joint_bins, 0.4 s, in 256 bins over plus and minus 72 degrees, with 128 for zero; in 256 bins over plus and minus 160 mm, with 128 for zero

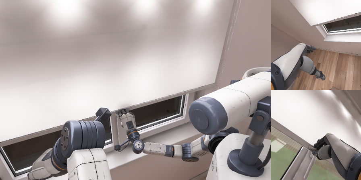R joints 18 22 -19 88 -88 -61 93, 568 -351 1306, 68 -70 -21, 16 -14 98, 0, tips 15 40 124, 21 54 125, 4 53 126, -13 58 122, -27 49 110. L joints 138 47 -101 93 -83 87 -135, 466 185 1516, 0 0 -100, -100 0 0, 96, tips 15 12 123, 21 -106 124, 4 -106 125, -13 -107 122, -28 -104 102. Torso joints 859. Camera 203 368 1923, 30 -82 -49, -94 -34 -1

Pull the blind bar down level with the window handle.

124 127 128 134 128 126 124 80 127 113 128 128 146 128 128 146 127 128 142 128 128 147 128 128 128 128 128 128 128 128 255 128 128 128 128 128 128 128 128 128 128 128 128 128 128 128 128
